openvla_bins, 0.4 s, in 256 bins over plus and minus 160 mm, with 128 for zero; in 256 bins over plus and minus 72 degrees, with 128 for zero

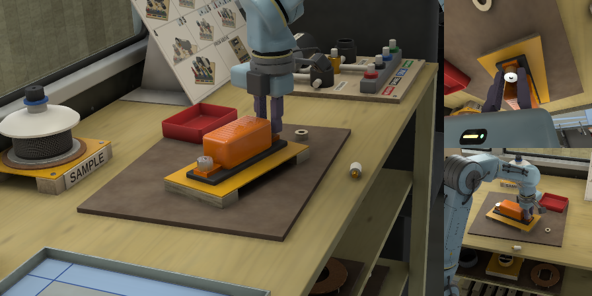R 83 -38 1146, 5 92 38, 67 25 -70, 23. Camera 1331, -6 -92 -38

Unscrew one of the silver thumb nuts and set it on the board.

129 126 133 125 75 106 63
